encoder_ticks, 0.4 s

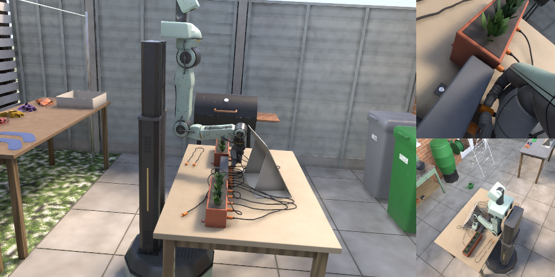R joints 9 -8 109 21 -104 -93, 372 4 25, -3 -27 -96, 1 96 -27, 2, tips 21 40 128, 25 68 130, 8 54 76, -13 51 67. Torso joints 749. Base. Camera 341 -1944 803, -6 95 -30, 100 8 5
2154,1954,3283,2290,864,988,2,21,40,128,25,68,130,8,54,76,-13,51,67,749,0,0,2048

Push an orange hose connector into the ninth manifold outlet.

2155,1951,3284,2290,867,986,0,24,47,126,26,61,127,8,53,76,-13,51,67,749,0,0,2048
